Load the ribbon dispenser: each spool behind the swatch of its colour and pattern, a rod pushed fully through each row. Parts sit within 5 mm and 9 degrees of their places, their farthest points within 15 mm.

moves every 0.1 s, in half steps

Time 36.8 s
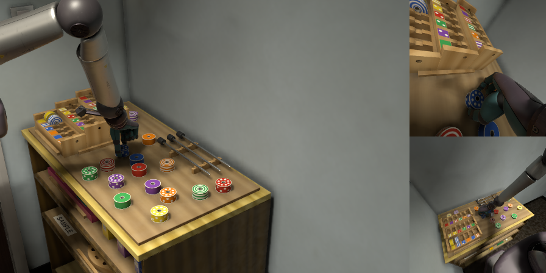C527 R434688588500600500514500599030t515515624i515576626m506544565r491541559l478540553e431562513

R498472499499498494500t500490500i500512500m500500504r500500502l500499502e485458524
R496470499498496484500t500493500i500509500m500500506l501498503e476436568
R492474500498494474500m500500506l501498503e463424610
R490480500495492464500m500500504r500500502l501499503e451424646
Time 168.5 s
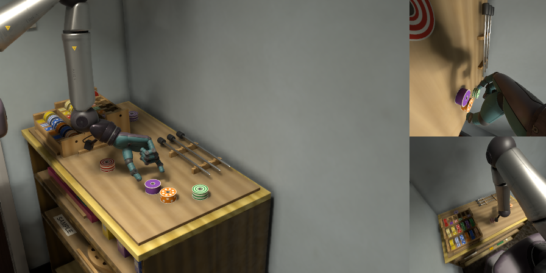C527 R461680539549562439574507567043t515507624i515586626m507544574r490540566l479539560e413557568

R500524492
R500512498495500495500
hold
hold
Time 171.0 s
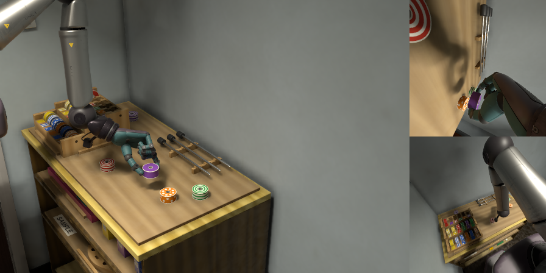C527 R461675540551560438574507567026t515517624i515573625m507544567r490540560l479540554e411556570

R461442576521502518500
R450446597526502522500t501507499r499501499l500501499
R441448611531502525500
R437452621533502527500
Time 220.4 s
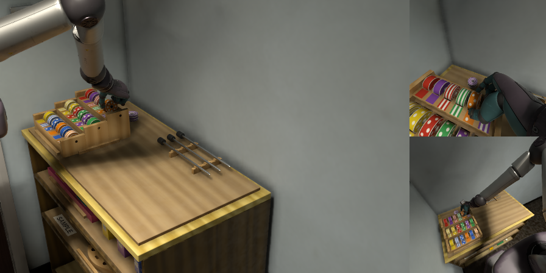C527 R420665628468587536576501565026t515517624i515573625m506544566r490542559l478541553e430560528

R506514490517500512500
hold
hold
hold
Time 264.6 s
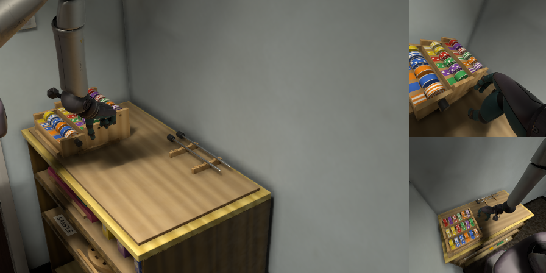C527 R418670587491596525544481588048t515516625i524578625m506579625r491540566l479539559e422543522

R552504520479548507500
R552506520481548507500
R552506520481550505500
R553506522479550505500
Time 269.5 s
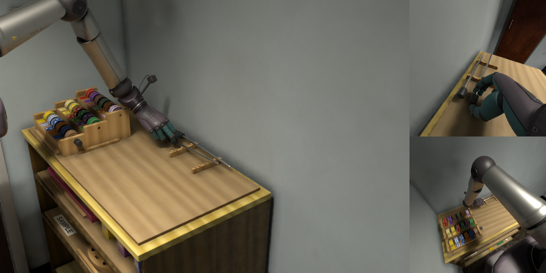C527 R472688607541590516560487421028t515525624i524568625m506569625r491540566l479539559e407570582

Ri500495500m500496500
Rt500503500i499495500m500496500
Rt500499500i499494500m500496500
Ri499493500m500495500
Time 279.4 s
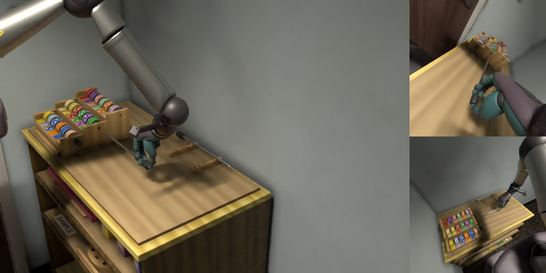C527 R458676547496600504437494577020t514527624i525562626m506562625r490543556l479539554e427557538

R479502530
R481500523
R484498518
R485498516
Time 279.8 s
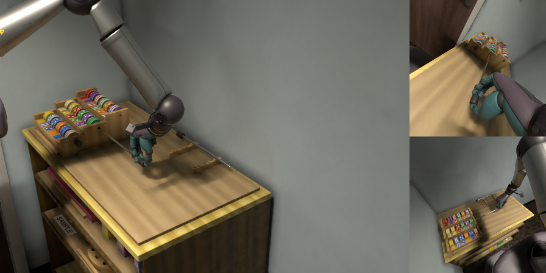C527 R455676551496600504437494577020t514527624i525562626m506562625r490543556l479539554e426556541

R489498513
R489498513
R490498511
R490498509
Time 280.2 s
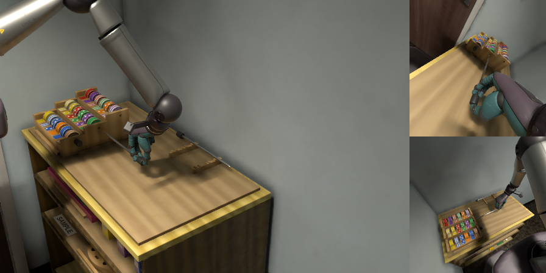C527 R454676553497600504437495577020t514527624i525562626m506562625r490543556l479539554e425555542

hold
hold
hold
hold
R489496505500500500500
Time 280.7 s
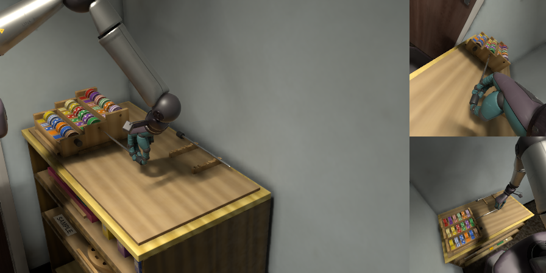C527 R453676553497600504437495577020t514527624i525562626m506562625r490543556l479539554e425555542

R480492511498502499500
R470488520495504497500
R462486530495504497500
R457488542495504495500
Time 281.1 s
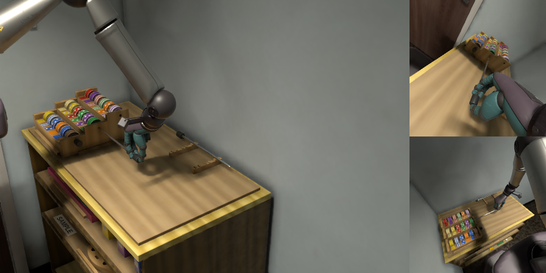C527 R451675555498600503438497578020t514526624i525561626m506562625r490543556l479539554e423551544

R451492553495504497500
R448496564
R443498570e475478531
R442498574e474480529
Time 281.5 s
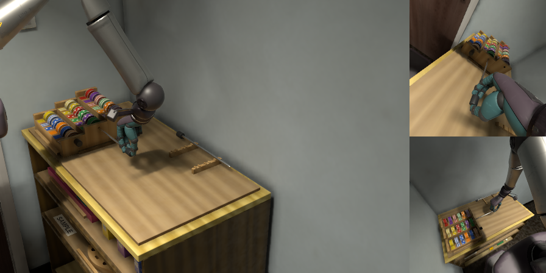C527 R443674564500600500439500580020t514526624i524561626m506561625r490543556l479539554e418547549

R440498574
R440498574
R440498574
R440498574
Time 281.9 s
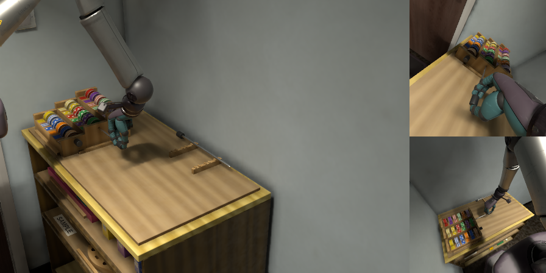C527 R434674575500600500439500580020t514525624i524561626m506561625r490543556l479539554e414544554

R440498574
R442498574
R443498570502500500500
R448498564
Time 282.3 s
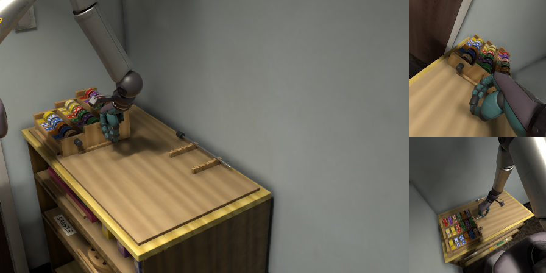C527 R426674586500600500439500580020t514525624i524561626m506561625r490543556l479539554e410543559

R454498557
R464498546
R470498536e490498511
R479498524e495498505
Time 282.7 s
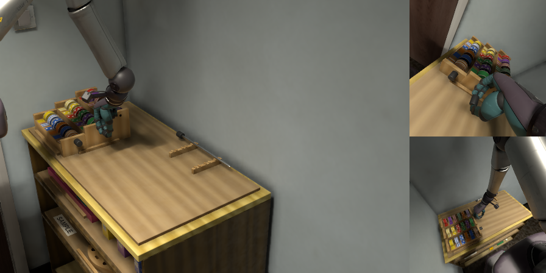C527 R420674594500600500439500580020t514525624i524561626m506561625r490543556l479539554e407542563

Re498498500
hold
R493498506m500498499l500499501
hold
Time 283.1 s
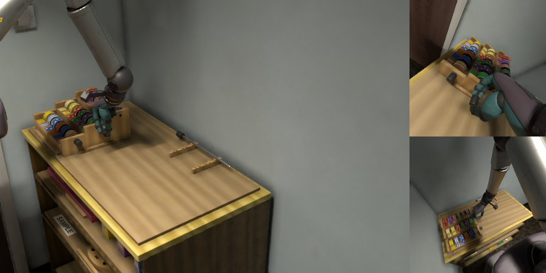C527 R419674595500600500440500580020t514525624i524560625m506560625r490543556l479538554e407542562

hold
R496494501513500511500t501509498i499496499m500499499
R500492498526500520500t500499500i500499500m500500499l500501500
R504490493538500528500t500498500i500502500m500502500
R506490490541500531500t500497500i500505500m500504500
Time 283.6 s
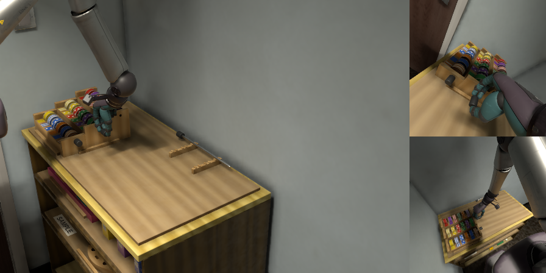C527 R419674595494600507440491579023t513522625i524560626m506560624r490544556l479538554e412545558

R506490490543500531500t501494500i500513500m500511501r500499502l501500501
R502490493543500533500m500510501r500498506l500500503
R498490500543500533500t501498500m500508501r500499504
R494492508541500531500t501503500i499502500r500497504l500501503
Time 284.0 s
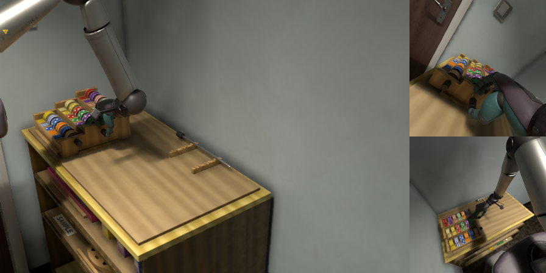C527 R419672595475591532445459573040t514516625i524573626m506571625r490542560l478538557e422554550

R486494518530500521500t501504500r500498504l501501503
R478496526t501507500r500499505l501500502
R473498533t501508500
R471498532t501510499
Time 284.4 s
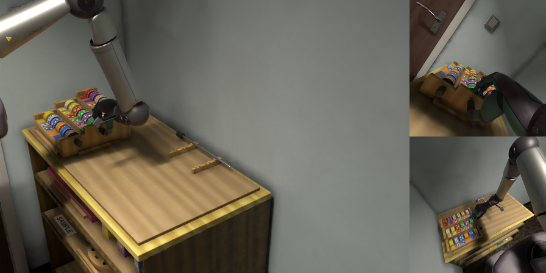C527 R417671598467584544449445567043t515515625i523573626m506573626r490540565l479539559e426560547

R478500526t501511499m501500500
R483498516
R493498506t501511498
R496498501t501512498
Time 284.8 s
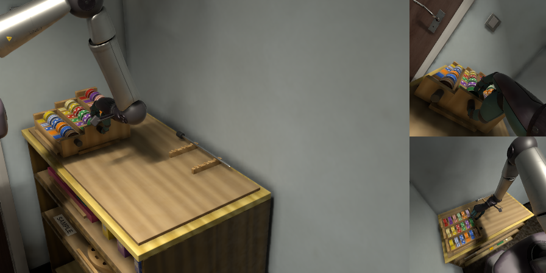C527 R415671601467584544449445567042t515516625i523573626m507573625r490540566l479539559e425560548

R498498499t501514498
hold
Rt501514498
Rt501514498
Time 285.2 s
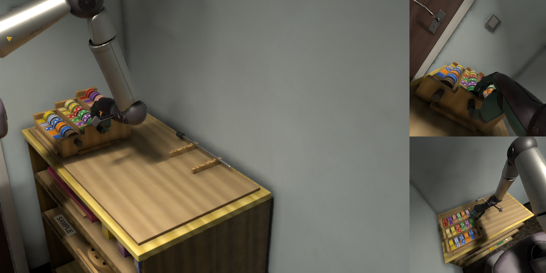C527 R415671600467584544449445567040t515518625i523573626m507573625r490540566l479539559e425560548

Rt501514498
Rt501515498
R496498501t501509498i500506500m500506500
R504496491t501508498e505502488
R514494480i500504500
R524486465t501506499
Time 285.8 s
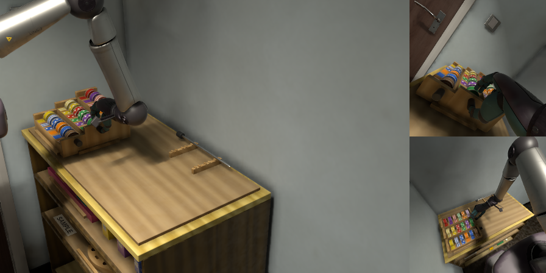C527 R416671599467583544449445566041t515522624i523578626m507578626r490540566l479539559e426560547

R529476460t500502500
R523468468498504500500t499493501
R512466481497508503500t499491501
R504470491493518504500t500492501
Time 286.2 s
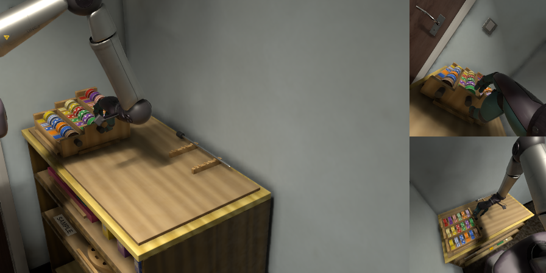C527 R420666594467584544451445568044t515520624i523578626m507579626r490540566l479539559e425556544

R499476496489526505500
R498482499485536506500t500498500
R498486499483542506500
R498490499481546507500
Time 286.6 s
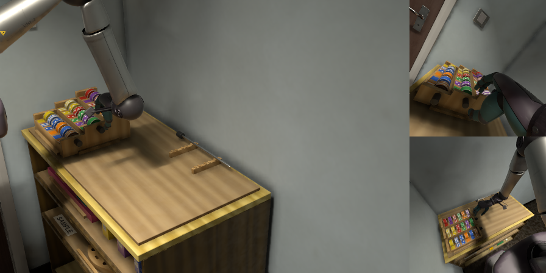C527 R420663594472586543465449579048t515515624i523578626m507579626r490540566l479539559e423550542

R500492500481548507500
R505496503479548507500
R511498503479548505500
R518500506479548505500
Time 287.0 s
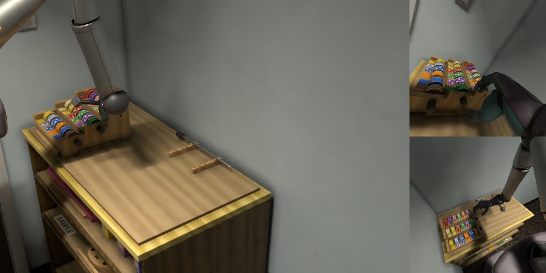C527 R421663595480589540489458590048t515515624i523578626m507579626r490540566l479539559e419544541

R525502508479548507500
R529504509479548507500
R534506512481548507500
R538508513481548505500
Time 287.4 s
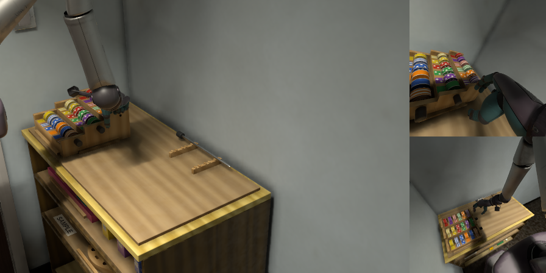C527 R426664596486593534515468594048t515515624i523578626m507579626r490540566l479539559e416540542

R543508514481548507500
R547510515479548507500
R551510516479550507500
R554512518479550505500
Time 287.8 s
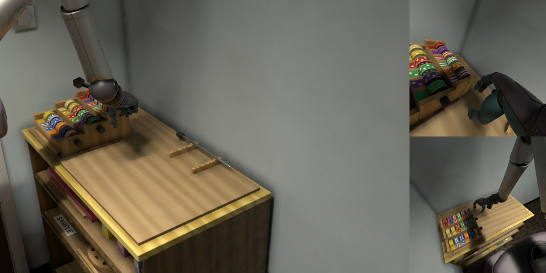C527 R433666598490596526541480589048t515515624i523578626m507579626r490540566l479539559e413537545

R554512520479548505500
R554512520479548505500
R554512520481548507500
R554512518481548507500
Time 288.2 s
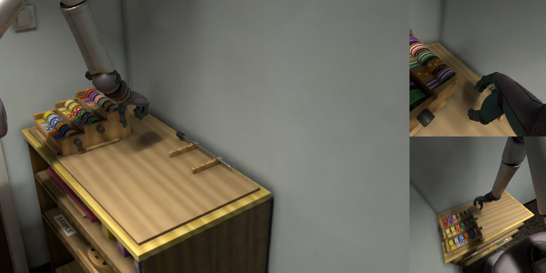C527 R443668601492598517564492576048t515515624i523578626m507579626r490540566l479539559e409537552

R554512518481548505500
R556512517488550503500
R554512518496550499500
R553512516503552495500
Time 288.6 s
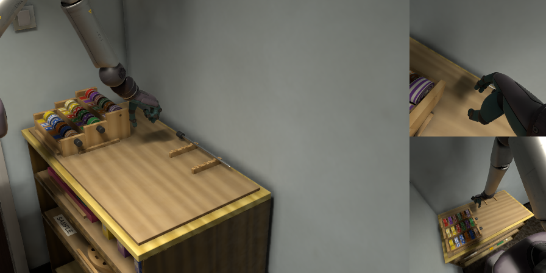C527 R452670604493599512582499557048t515515624i523578626m507579626r490540566l479539559e404539563

R553512516507552494500
R555512515508552492500
R555514513508552492500
R553514514508552492500
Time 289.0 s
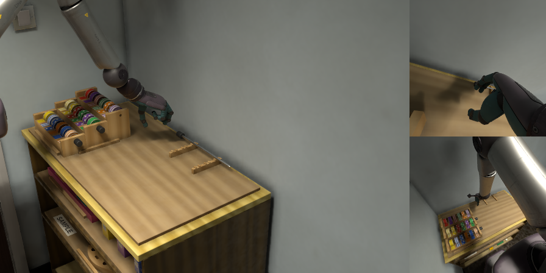C527 R460673607500599516595495531048t515515624i523578626m507579626r490540566l479539559e397545576

R553514514508552492500
R551512514509552494500
R548512513511552493500
R544510512510552491500
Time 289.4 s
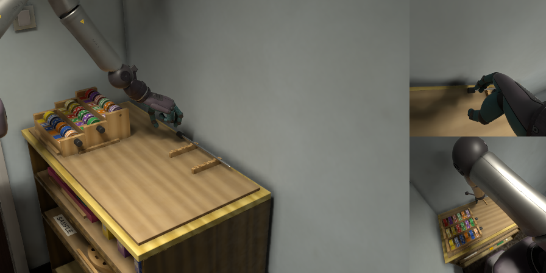C527 R469675609509598520600491502048t515515624i523578626m507579626r490540566l479539559e388555589

R540512511508552492500
R534510512508552492500
R530508511509552494500
R523506511511552493500
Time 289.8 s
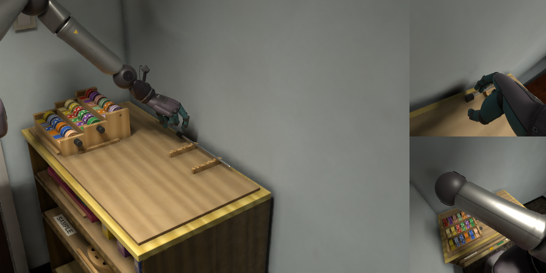C527 R476677611518596520596488473048t515515624i523578626m507579626r490540566l479539559e373573602

R517506510511552493500
R510506508508550492500
R505506505508550492500
R502506501508550492500
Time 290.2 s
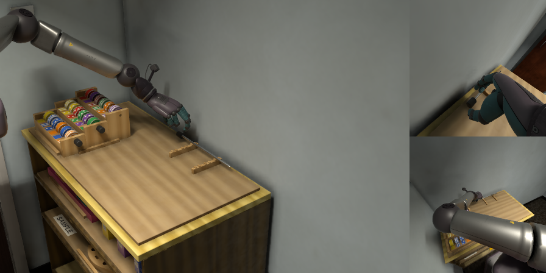C527 R478678612526595519586487450048t515515624i523578626m507579626r490540566l479539559e361595606

R500504500508550492500
R500504498507544494500
R498504499507538494500
R498502499505530497500
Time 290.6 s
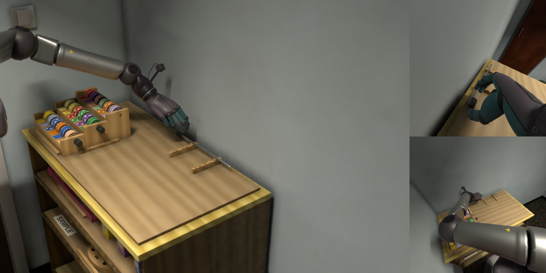C527 R479679613535593515567486427048t515515624i523578626m507579626r490540566l479539559e359606605

R498502499503522497500
hold
R501500498502506500500
hold
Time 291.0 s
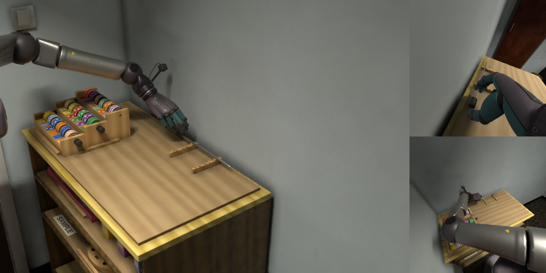C527 R479680613537592513560487421048t515515624i523578626m507579626r490540566l479539559e360608604

R501498496
hold
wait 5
R501498496
hold
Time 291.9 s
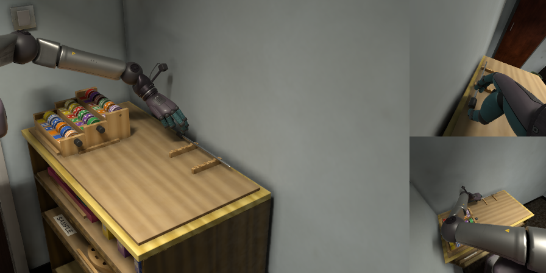C527 R479680612537592513560487421048t515515624i523578626m507579626r490540566l479539559e360608604

hold
R501514498t500505500i500495500m500494500
R501530498
R501540498t500505500i500495500m500494500
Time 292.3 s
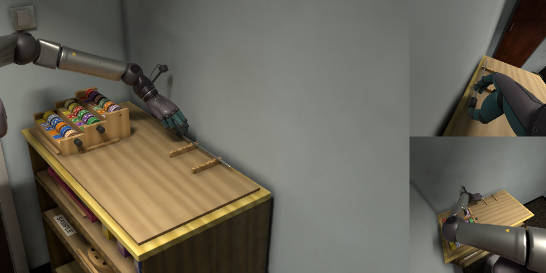C527 R479681612537592513560487421041t515518624i523574626m507574626r490540566l479539559e360609604

R501540498t500504500i500494500m500494500
R501536498t500504500i500495500m500494500
R501532498t500504500i500494500m500494500
Rt500504500i500494500m500494500
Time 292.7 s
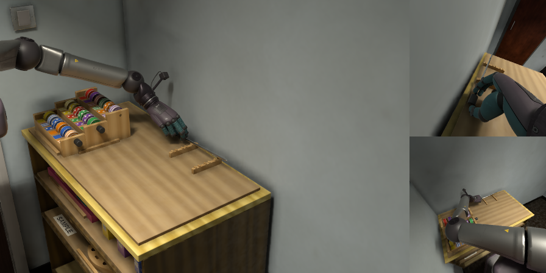C527 R479688612537592513560487421029t515523624i524568626m507567626r490540566l479539559e362613603

Rt500504500i500494500m500494500
Rt500504500i500493500m500494500
Rt499500500i499492500m500494500
Ri499491499m500499499
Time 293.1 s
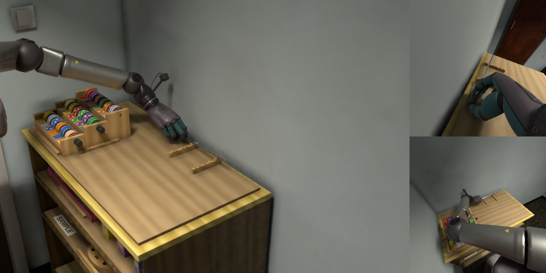C527 R480688612538592513560487421023t515525625i525564627m507562626r490540566l479539559e362614603

Ri499490499
Rt500501500i499490499
Rt501509499i498493498m499495499
Rt502517496i497490496m499492498r500500497l500501498
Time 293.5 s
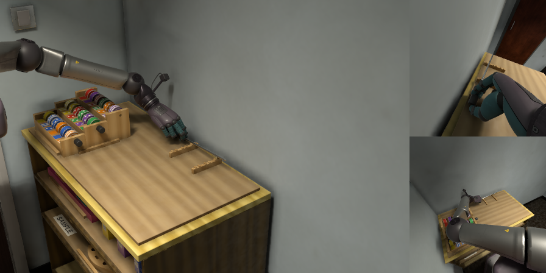C527 R480688612538592513560487421022t515524625i526561627m507561625r490540566l479539559e362614602

Rt502523493i496487494m499489496l501500497
Rr500500497l501500497
Rt502522494i497485495m500489496r500500497l501500497
hold
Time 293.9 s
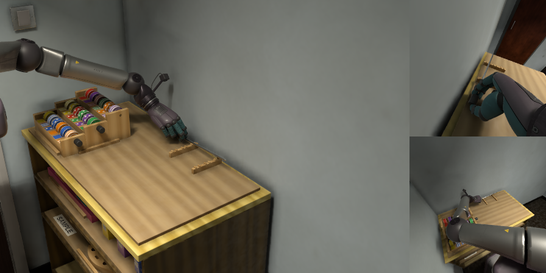C527 R480688612538592513560487421019t514526624i525561626m506560625r491540561l479539555e362614602

R498492499r500500497l500500498
R498482499r500500497l500500498
R500464498
R501450496t502517496i497490497m499493497r499501498l500501498
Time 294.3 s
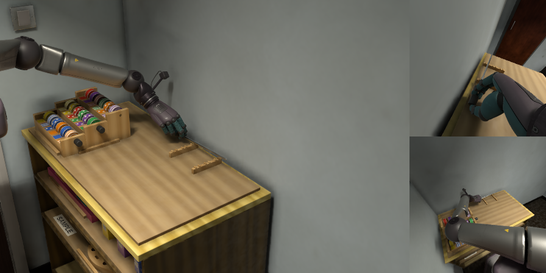C527 R479686612537592513560487421019t514525625i525560626m507559626r491540558l479539553e362613603

R500456498
R500474498r500501498
Rr500501499l500501499
hold
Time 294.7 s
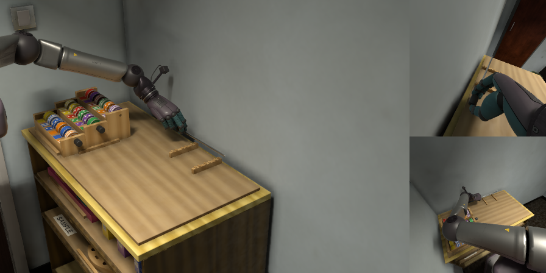C527 R480682612537592513560487421020t515525625i525561627m506559626r490541557l479540552e361609604

hold
Ri498489496r500501499l501499502
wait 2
Ri498491497l501499501
hold
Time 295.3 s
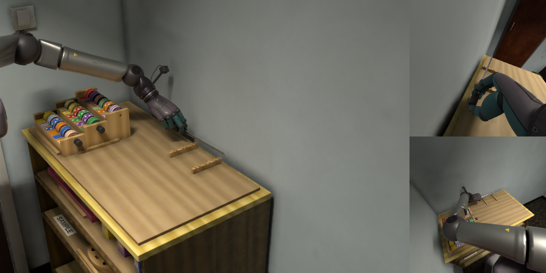C527 R480681612537592513560487421020t515525625i525561626m506559626r490542556l479539553e361609604

Rl501499501
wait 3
R497488495500498500500
R493480487498494500500
R481476474498486500500
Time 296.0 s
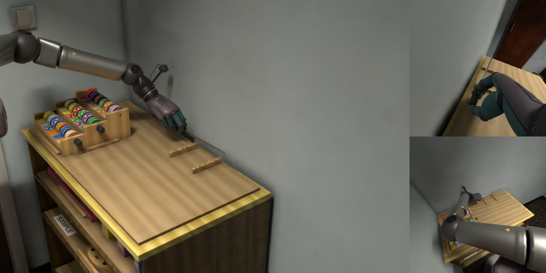C527 R479680612537592513561487422020t515525625i525561626m506559626r490542556l479539554e360608604

R469482458496478501500
R456484439494468501500
R444488423492460502500
R436488409490454502500
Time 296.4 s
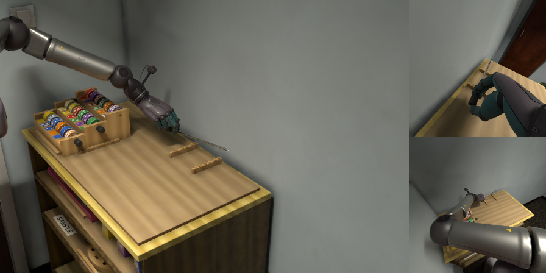C527 R472678603533593517574486434020t515525625i525561626m506559626r490542556l479539554e354598606

R433488403490452502500
R430490402488450503500
R429488404488450503500
R428488409490448502500
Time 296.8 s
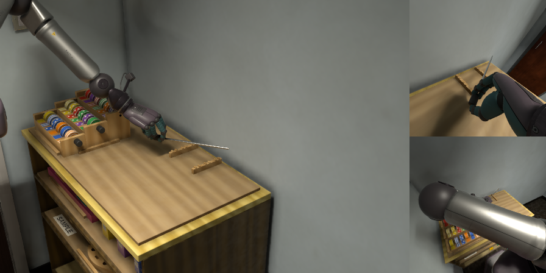C527 R463677589527594519587484454020t515525625i525561626m506559626r490542556l479539554e362571604

R427486413492448502500
R430486416493446504500
R435488419493448504500
R444490423493448504500e580468447
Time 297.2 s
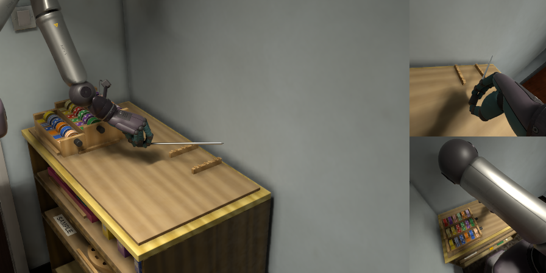C527 R450675573519596520598484485020t515525625i525561626m506559626r490542556l479539554e380554593

R451490428493448504500e573484455
R459490432493448504500e568494459
R466490436493448504500e568500459
R473492441493450504500e563504462
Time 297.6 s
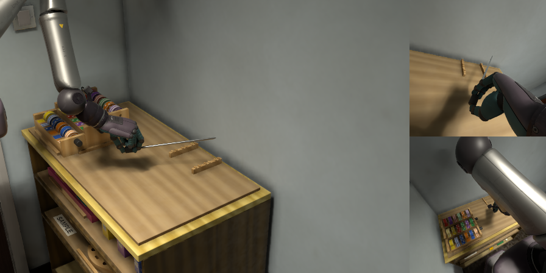C527 R444673563512597520598485514020t515525625i525561626m506559626r490542556l479539554e391552586

R480490445493450504500e559506463
R486490452491450504500e553508462
R495490456491448504500e549508465
R503490462491448504500e543508467
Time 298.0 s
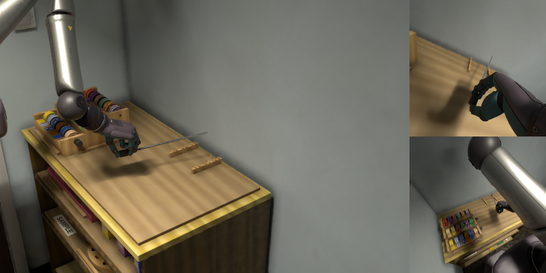C527 R442672555504598518590489541020t515525625i525561626m506559626r490542556l479539554e399553580

R511490469493448504500e538510472
R519490475492450502500
R524490480494450499500
R532492486496448499500
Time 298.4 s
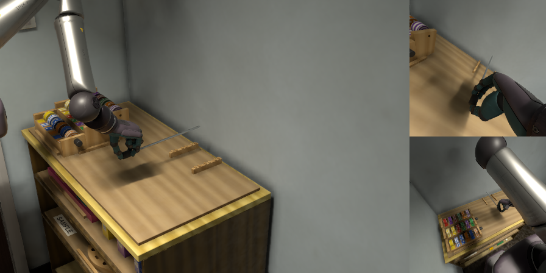C527 R445670551499599514575492565020t515525625i525561626m506559626r490542556l479539554e405555576

R539492492497448497500
R549490498497448497500
R554490503497448497500
R559490506497448497500e526530487
